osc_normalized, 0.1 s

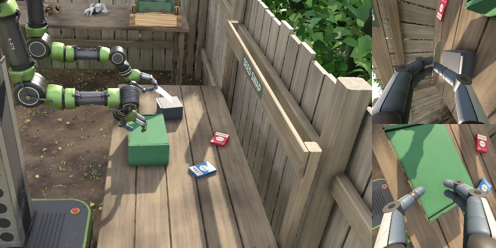R 492 -76 150, 40 41 -82, 91 -31 28, 37, tips 0 -27 145, 12 27 146, -12 27 146. L 574 235 188, 91 -3 -42, -42 1 -91, 0, tips 0 5 145, 12 -7 146, -12 -6 146. Base. Camera 516 -1494 1048, 11 85 -52, 99 -9 6

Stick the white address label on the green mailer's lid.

[0.046, -0.024, 0.007, -0.019, 0.044, -0.097, 0.50, 0.000, -0.038, 0.013, 0.000, 0.026, 0.006, 0.000, 0.018, 0.006, 0.007, -0.063, 0.015, 0.003, -0.001, -0.109, 1.00, 0.000, 0.000, 0.000, 0.000, 0.000, 0.000, 0.000, 0.000, 0.000, 0.000, 0.000, 0.000]
